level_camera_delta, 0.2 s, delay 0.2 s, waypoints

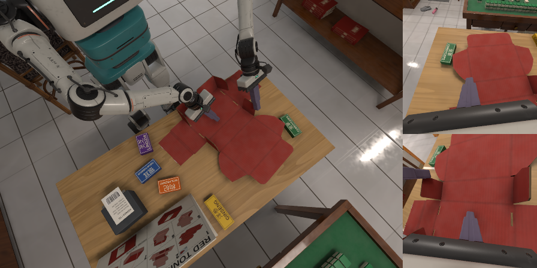R 63 812 364, 53 85 -1, -64 39 -66, 0. L 240 746 389, 31 83 -47, -71 -13 -70, 0. Base. Camera 1600, -1 94 33, 100 1 0

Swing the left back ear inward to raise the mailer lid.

R499510500500499502500 L469489530500499502500 B500500500
